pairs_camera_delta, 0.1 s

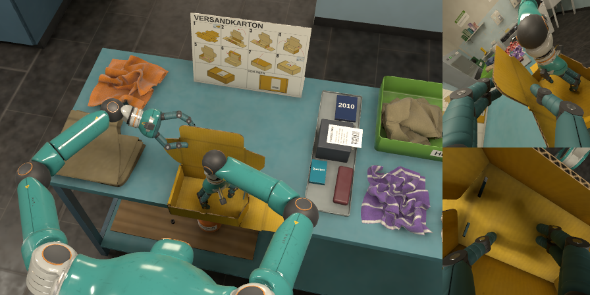R -10 170 1635, 4 54 84, -94 31 -15, 66, tips 0 -42 145, 12 41 147, -12 41 146. L -105 -39 1515, 94 31 15, -33 92 20, 46, tips 0 32 146, 12 -31 147, -12 -31 147. Base. Camera 2287, -5 -54 -84

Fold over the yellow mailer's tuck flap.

R: position x=+1 y=+8 z=+10 rotation rx=-0.1 ry=+1.2 rz=-0.5 grip=+6 thumb thumb_x=+0 thumb_y=-1 thumb_z=+0 index index_x=+0 index_y=+1 index_z=+1 middle middle_x=+0 middle_y=+9 middle_z=+1 | L: position x=-3 y=-3 z=+5 rotation rx=+15.0 ry=+1.8 rz=-2.6 grip=+1 thumb thumb_x=+0 thumb_y=+0 thumb_z=+0 index index_x=+0 index_y=+0 index_z=+0 middle middle_x=+0 middle_y=+0 middle_z=+0
